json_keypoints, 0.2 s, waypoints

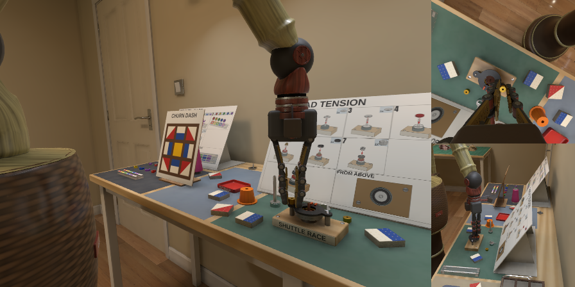R 591 -93 65, -1 0 -100, -81 58 1, 13. Base. Camera 271 -515 251, 34 93 -13, 93 -35 -5
{"arm": {"points": [592.6, -92.8, 184.6, 604.7, -102.4, 64.4, 577.8, -83.2, 64.7]}, "base": [0.0, 0.0, 0.000]}

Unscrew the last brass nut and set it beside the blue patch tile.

{"arm": {"points": [593.0, -93.3, 185.3, 601.6, -89.7, 65.2, 582.6, -96.9, 65.4]}, "base": [0.8, 0.9, 0.000]}
